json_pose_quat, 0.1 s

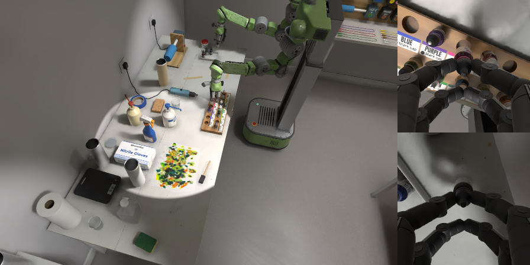R 588 -185 78, 0 0 -100, -40 -92 0, 11, tips 18 -14 146, 18 14 146, -18 6 143, -18 -6 143. L 488 474 115, 1 1 -100, 39 -92 0, 13, tips 19 14 147, 18 -14 146, -18 -7 144, -18 8 144. Base. Camera 312 1610 1328, 14 -56 -82, -97 -25 1
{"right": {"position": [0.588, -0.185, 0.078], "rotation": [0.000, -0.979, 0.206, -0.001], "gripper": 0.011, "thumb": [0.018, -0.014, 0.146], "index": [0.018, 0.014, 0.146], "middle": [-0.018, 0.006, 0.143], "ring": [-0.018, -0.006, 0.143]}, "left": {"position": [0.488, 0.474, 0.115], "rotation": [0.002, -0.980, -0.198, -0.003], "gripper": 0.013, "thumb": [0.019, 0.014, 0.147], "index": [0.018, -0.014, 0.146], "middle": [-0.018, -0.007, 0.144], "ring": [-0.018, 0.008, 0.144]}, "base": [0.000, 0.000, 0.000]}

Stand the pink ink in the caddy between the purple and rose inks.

{"right": {"gripper": 0.000, "thumb": [0.018, -0.001, 0.140], "index": [0.020, -0.005, 0.137], "middle": [-0.018, -0.004, 0.138], "ring": [-0.018, 0.004, 0.138]}, "left": {"position": [0.489, 0.475, 0.088], "rotation": [-0.001, -0.980, -0.198, -0.005], "gripper": 0.000, "thumb": [0.019, 0.008, 0.145], "index": [0.015, -0.007, 0.144]}}
